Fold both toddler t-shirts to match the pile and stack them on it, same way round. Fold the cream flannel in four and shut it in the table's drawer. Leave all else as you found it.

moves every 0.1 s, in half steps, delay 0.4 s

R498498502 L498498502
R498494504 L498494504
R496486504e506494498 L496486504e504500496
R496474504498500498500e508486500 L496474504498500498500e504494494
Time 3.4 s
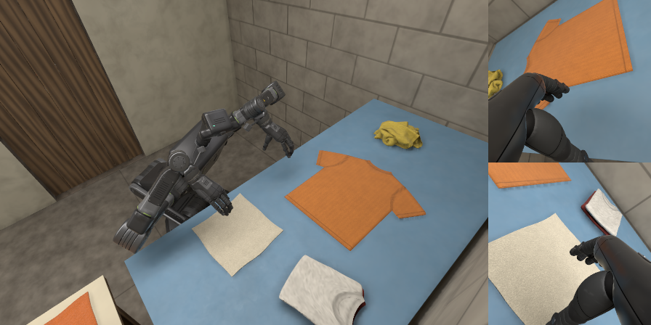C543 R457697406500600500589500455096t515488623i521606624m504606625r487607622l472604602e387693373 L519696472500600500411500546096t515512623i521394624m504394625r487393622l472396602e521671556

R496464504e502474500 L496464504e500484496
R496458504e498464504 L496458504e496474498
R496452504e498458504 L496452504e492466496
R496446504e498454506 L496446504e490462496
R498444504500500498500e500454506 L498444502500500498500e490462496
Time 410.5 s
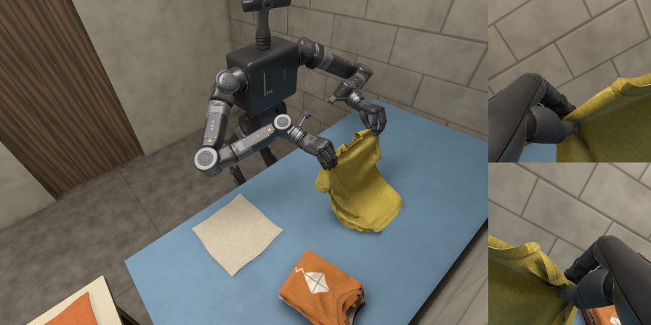C543 R563670423553578466549439437000t514536626i520550625m504550625r487547622l472549609e452667430 L611670460520578440451561563000t515461625i523449626m505450625r487453622l472451609e630665571

R479534527502500502500 L479534527
R479536527 L479536527502500500500
R479536527502500502500 L479536527504500502500
R479534527502500502500 L479534527
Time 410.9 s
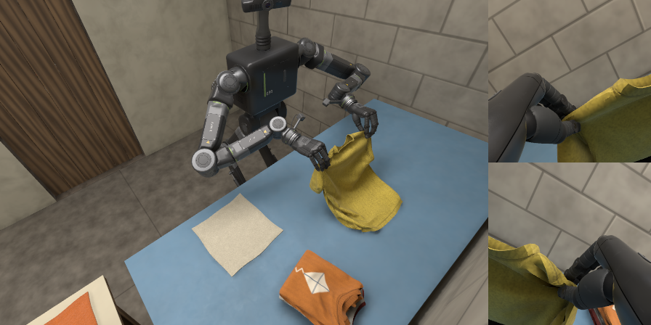C543 R559677428552579467550441436000t514536626i520550625m504550625r487547622l472549609e448670433 L607677466520579441450560563000t515461625i523449626m505450625r487453622l472451609e629668576

R479534527 L479534527
R479536525502500502500 L479536527
R479536525 L481536525502500502500e491506520
R481536525502500502500 L481536523
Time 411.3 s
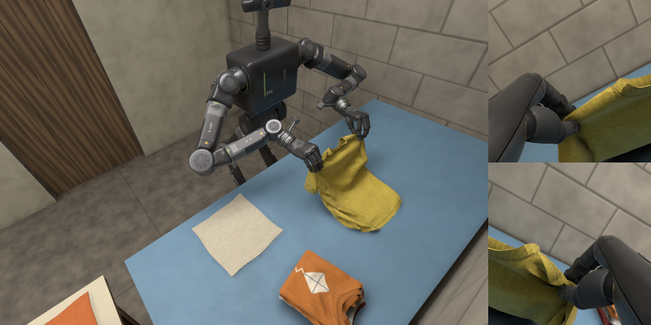C543 R555684434551580468550442436000t514536626i520550625m504550625r487547622l472549609e444672436 L603684471519580443450558564000t515461625i523449626m505450625r487453622l472451609e626671580

R483536525 L483536523
R483538523502500502500e484508512 L483536523502500502500
R483536521 L483536523
R483534521 L483536521
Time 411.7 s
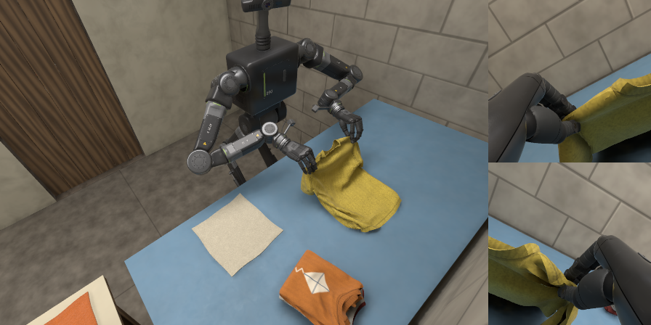C543 R550692439551580469551443435000t514536626i520550625m504550625r487547622l472549609e440675440 L598692477518580443449557565000t515461625i523449626m505450625r487453622l472451609e624673585

R483534521502500502500 L485534520502500500500
R483534521 L485532520
R485532520 L485532520502500502500
R485530520 L485530520
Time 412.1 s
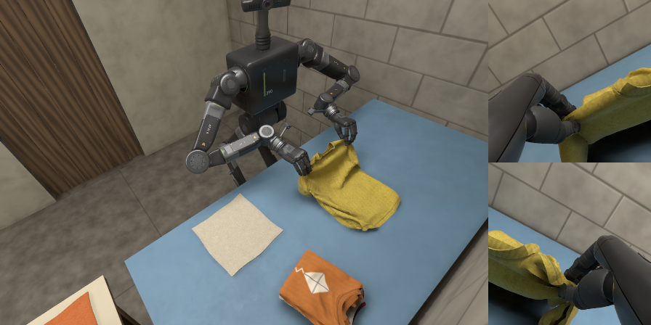C543 R547698443550581470551444435000t514536626i520550625m504550625r487547622l472549609e437677443 L595698481517581444449556565000t515461625i523449626m505450625r487453622l472451609e621675589

R485528518502500502500 L485528520
R485528518 L485526520502500500500e494502512
R485524518 L485526518
R485524518 L487524516502500500500
